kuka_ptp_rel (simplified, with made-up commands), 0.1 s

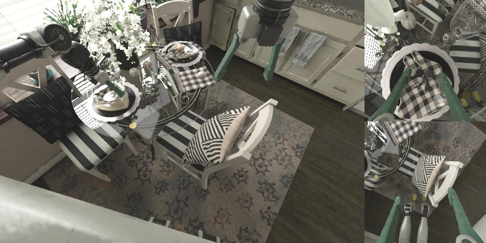R joints 155 7 -111 87 -75 32 154, 588 -64 369, 0 0 -100, 26 -97 0, 124. L joints 94 53 -67 69 -66 -11 71, 680 491 73, 27 -13 -95, -45 -89 0, 77. Torso joints 340. Camera 215 17 674, 51 13 -85, 25 -97 0

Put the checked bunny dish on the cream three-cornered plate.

L: PTP_REL {A1 -0.30, A2 -0.04, A3 -0.02, A4 -0.06, A5 0.33, A6 -0.03, A7 -0.12}
L: GRIP(56.8)
